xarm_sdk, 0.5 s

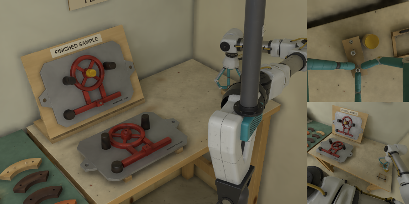R 298 -678 12, 0 0 -100, -43 90 0, 16, tips 0 -14 168, 12 7 168, -12 7 167. Base. Camera -320 1039 1141, 44 -71 -55, -86 -51 -2
arm.set_servo_cartesian([297.6, -678.3, 12.0, -179.8, 0.1, -154.7])
arm.set_gripper_position(76)
arm.move_thumb(0.0, -14.0, 167.7)
arm.move_index(12.4, 7.3, 167.6)
arm.move_middle(-12.4, 7.3, 167.3)
base.move(0.0, 0.0, 0.0)

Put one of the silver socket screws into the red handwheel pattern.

arm.set_servo_cartesian([297.6, -678.5, 13.3, -179.8, 0.1, -154.7])
arm.set_gripper_position(0)
arm.move_thumb(0.0, -7.4, 166.0)
arm.move_index(5.9, 3.0, 165.9)
arm.move_middle(-6.3, 3.1, 165.6)
